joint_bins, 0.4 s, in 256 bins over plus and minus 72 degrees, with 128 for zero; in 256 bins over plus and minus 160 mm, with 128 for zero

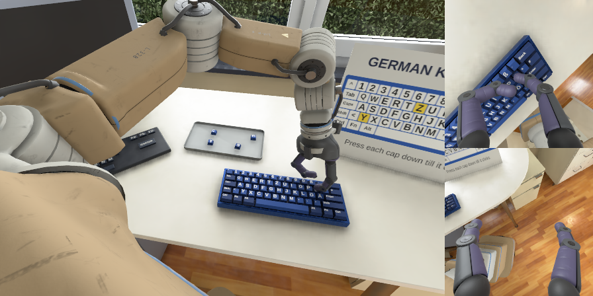R joints 32 109 22 141 -77 27 -120, 315 -385 280, 60 13 -79, 8 -99 -11, 126, tips 0 -74 146, 0 74 147. L joints 100 22 -103 83 -62 19 -118, 449 110 41, -1 -36 -93, -5 -93 36, 0, tips 0 -1 144, 0 -11 108. Torso joints 439. Base. Head 46 46. Camera 79 56 480, 48 50 -72, 72 -69 0

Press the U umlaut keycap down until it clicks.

129 128 128 128 127 128 128 255 128 128 128 128 128 128 133 128 130 130 124 131 131 0 128 128 129 128 128 128 128 128 128 128 128 128
